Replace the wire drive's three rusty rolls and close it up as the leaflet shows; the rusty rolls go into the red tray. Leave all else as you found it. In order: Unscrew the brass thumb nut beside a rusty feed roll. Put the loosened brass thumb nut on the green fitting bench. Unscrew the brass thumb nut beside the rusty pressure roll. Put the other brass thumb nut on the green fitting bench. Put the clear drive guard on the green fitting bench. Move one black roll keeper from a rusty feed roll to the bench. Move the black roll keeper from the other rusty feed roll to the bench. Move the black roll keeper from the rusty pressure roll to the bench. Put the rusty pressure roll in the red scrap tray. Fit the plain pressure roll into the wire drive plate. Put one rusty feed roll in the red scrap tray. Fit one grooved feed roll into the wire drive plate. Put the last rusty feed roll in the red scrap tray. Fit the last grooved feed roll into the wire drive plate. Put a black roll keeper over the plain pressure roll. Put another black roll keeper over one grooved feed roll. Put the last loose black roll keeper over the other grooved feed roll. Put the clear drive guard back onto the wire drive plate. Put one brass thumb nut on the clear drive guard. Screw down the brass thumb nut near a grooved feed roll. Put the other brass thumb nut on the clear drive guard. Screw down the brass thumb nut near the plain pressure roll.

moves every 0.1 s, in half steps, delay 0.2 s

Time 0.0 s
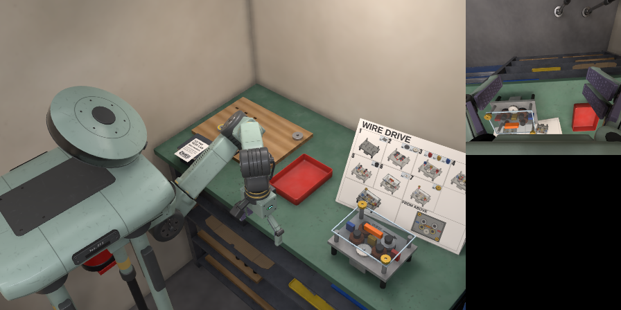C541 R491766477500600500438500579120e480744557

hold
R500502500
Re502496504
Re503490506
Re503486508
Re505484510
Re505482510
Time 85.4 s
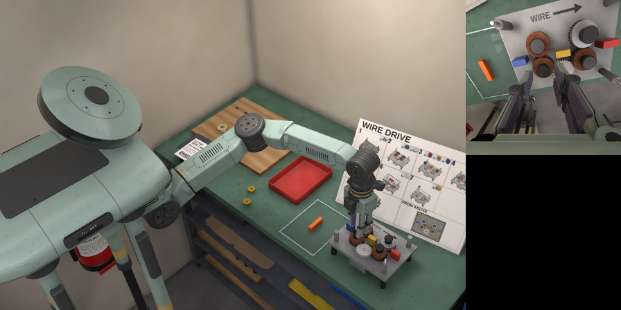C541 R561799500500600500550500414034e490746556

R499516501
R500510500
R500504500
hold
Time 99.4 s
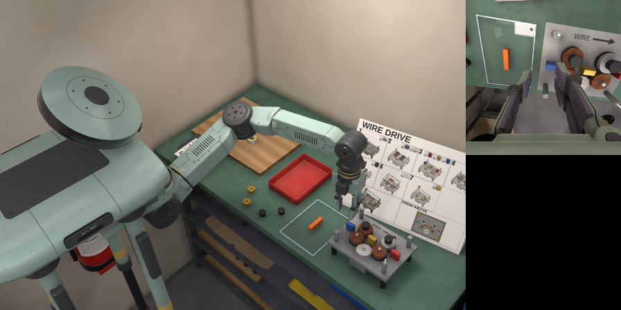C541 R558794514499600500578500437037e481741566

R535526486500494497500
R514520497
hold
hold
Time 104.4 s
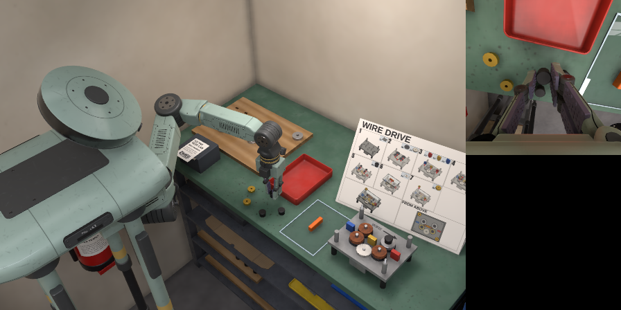C541 R500816561500600500581499442023e422753603

R489534509500500500515
R499518501500500500514
R500508500
hold
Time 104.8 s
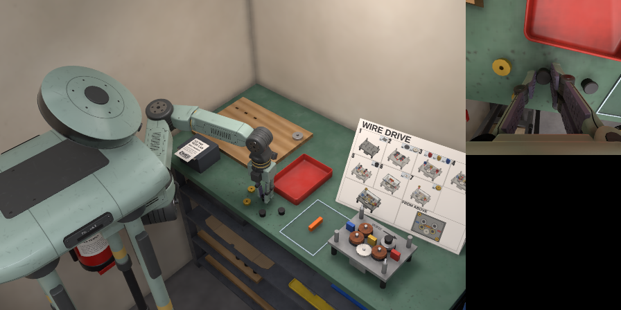C541 R494825565500600499581500442028e412759604

hold
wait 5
R500502500
hold
hold
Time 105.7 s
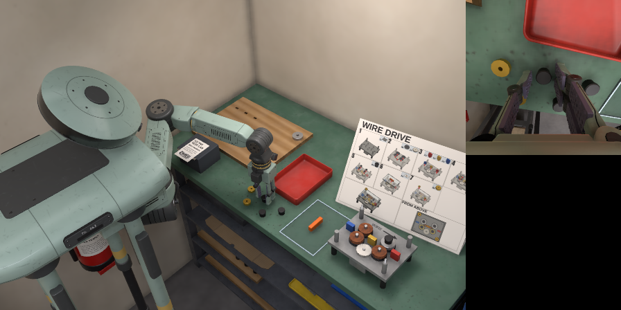C541 R494825565500600500581500442037e413759604

hold
R501476499
R508452494500500500513
R529436477
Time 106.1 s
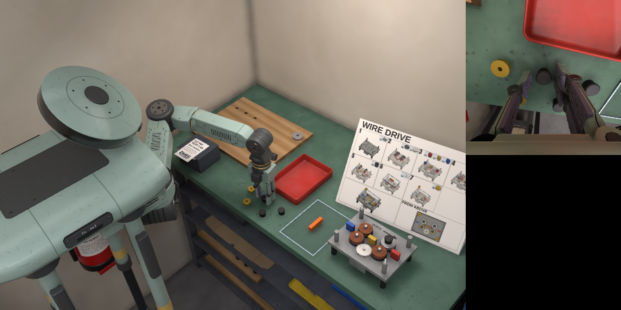C541 R494825565500600499581500442037e413759604

R552432461
R571440449
R581448441
R586458435
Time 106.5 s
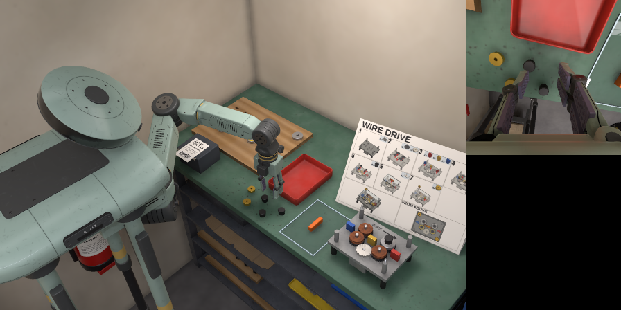C541 R502811559500600500581500442050e420753603

R586464435e605484466
R588468434
R586474435
R588478434
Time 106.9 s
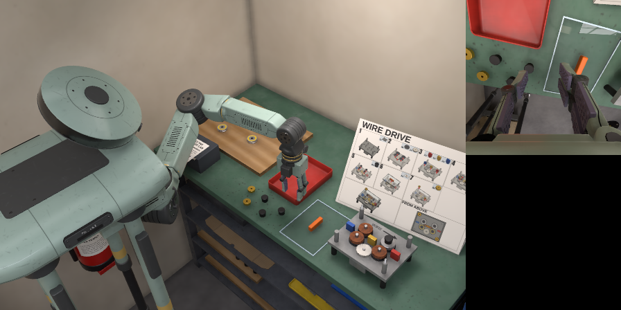C541 R520802546499600500581500442050e442747596

R590480434
R590482434
R589486435
R592490432
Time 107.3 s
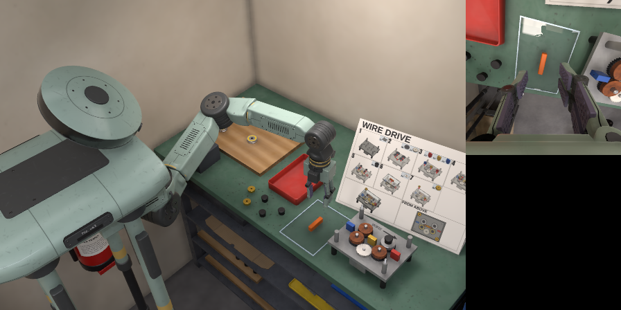C541 R539797531499600499581500442050e463744585

R592494432
R589500435
R582508443
R559520459
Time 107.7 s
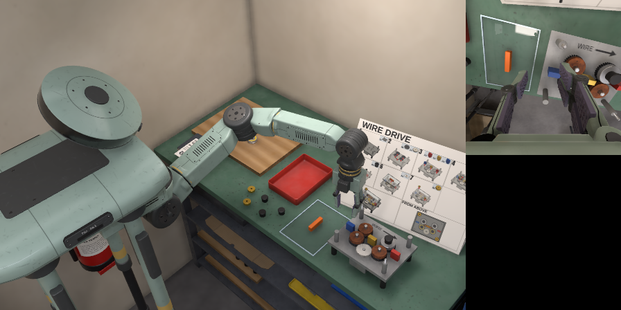C541 R558795517499600499581501442050e481744567

R534528477
R515522492
hold
R500502503501500499500
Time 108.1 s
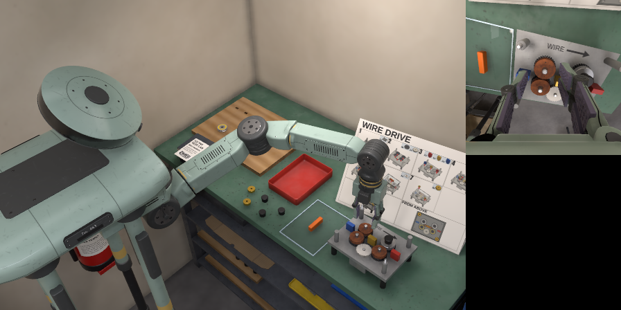C541 R569799509499600499581500442050e491747554

R500500503
R501502501
R500510500
R500522500
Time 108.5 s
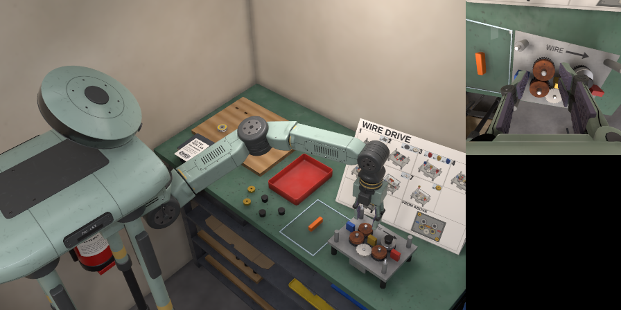C541 R570800509500600500581500442050e492748553

R501528501
R501532501
R500528500
R500524500
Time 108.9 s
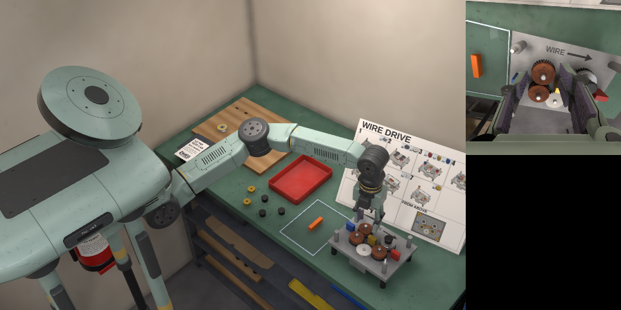C541 R570804509500600500581500442050e492750554

R500514500
R499510501
hold
hold
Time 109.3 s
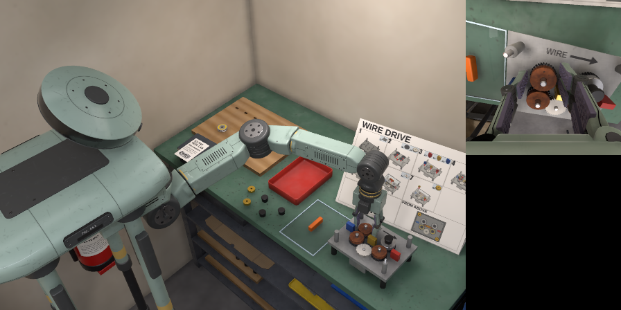C541 R570808509500600500581500442050e492752555

hold
R501500499500500500483
R500498500
hold
hold
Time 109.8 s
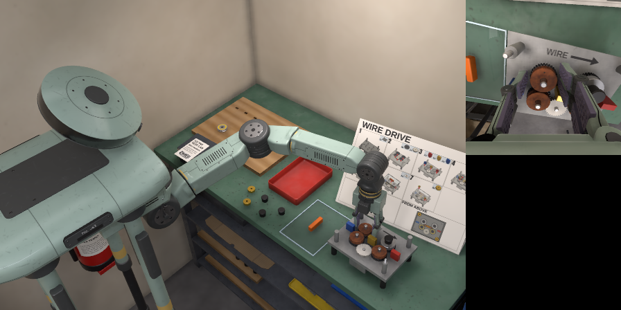C541 R570809509500600500581500442049e492752555

R500500500
hold
hold
hold
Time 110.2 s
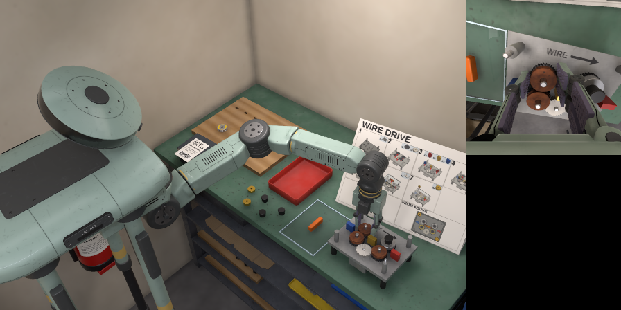C541 R570809509500600500581500442042e492752555

hold
hold
R500482500
R500466500
R496454502
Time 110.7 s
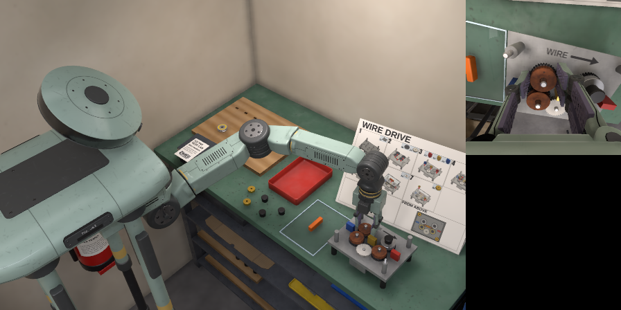C541 R570809509500600500581500442042e492752555

R490450505
R468452523
R448458539
R432472554e445484575
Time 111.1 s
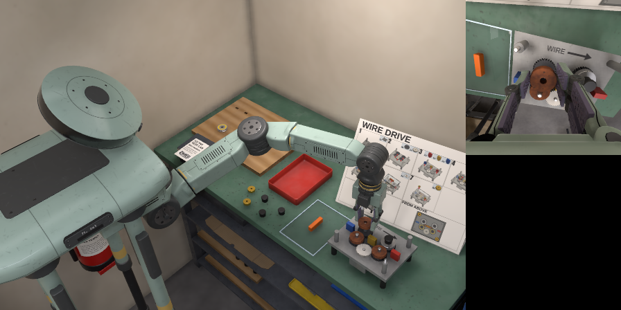C541 R569800509500600500581500442042e491748555

R424488563
R421500569
R423506573
R427512577
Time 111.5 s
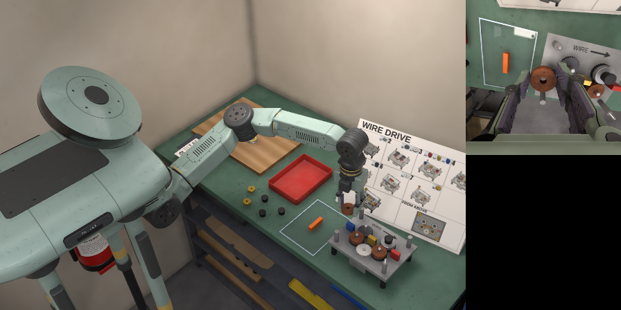C541 R556794520501600500581499442042e480744569

R431518581
R437522581
R439524585
R444526585
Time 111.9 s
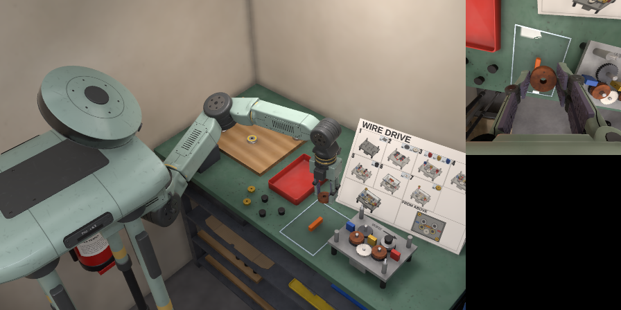C541 R540797536501600500581499442042e464743584

R450530584
R454534588e430530539
R460534588
R463540588
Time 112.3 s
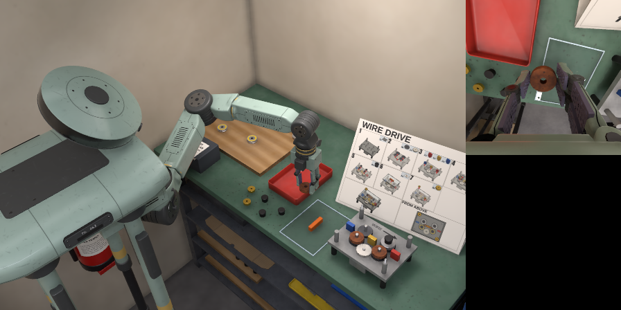C541 R528802554500600500581500442042e447747595

R468542579
R478542553
R489538530
R498522511
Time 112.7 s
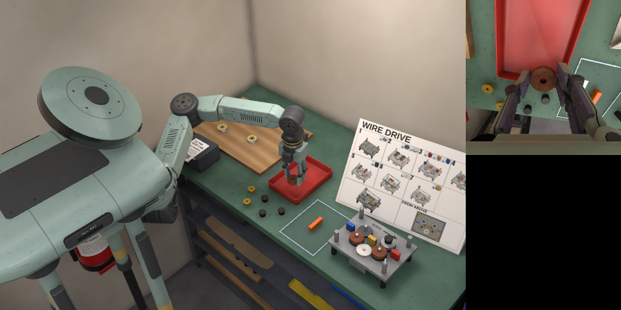C541 R520811572500600500581500442042e434753601

R500506503
hold
hold
R499522499
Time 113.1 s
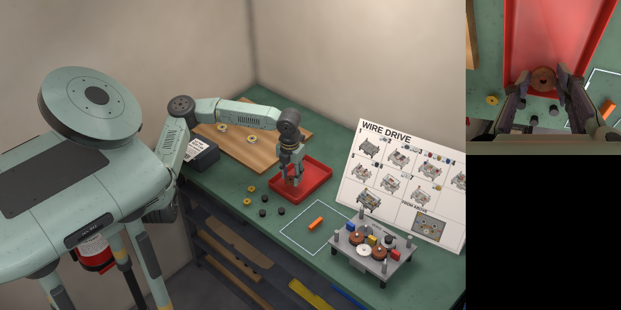C541 R519816576500600500581500442042e432756602

R499544499500502500500
R500546500
R500534500500500500514
R499518499500500500513
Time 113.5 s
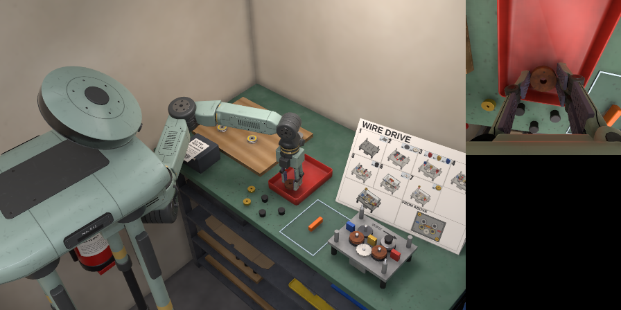C541 R519822576500600500581500441042e432758602

R499508499
hold
hold
hold
